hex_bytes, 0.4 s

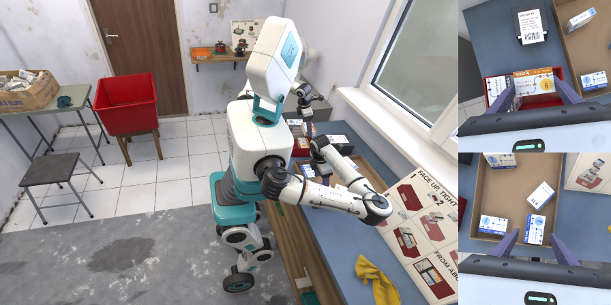R 447 843 710, 30 95 4, 13 0 -99, 83. L 467 814 1085, 31 95 1, 1 0 -100, 93. Base. Camera 955, 1 68 73, 100 -1 0

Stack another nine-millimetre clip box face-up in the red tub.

7FC7F590080080080059F7BF7FE8D37F37FD7FB598800800800
